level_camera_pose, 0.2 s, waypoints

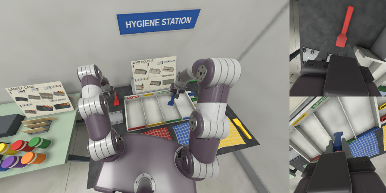R 232 613 449, 2 99 13, 99 0 -15, 27. L -323 749 538, -6 99 14, 95 1 32, 53. Base. Camera 867, 0 82 58, 100 0 0
R558653362502599513599500485027 L419687385494599514595501532053 B500500500

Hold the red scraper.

R558653363502599513599500485017 L421691387497600506596501529053
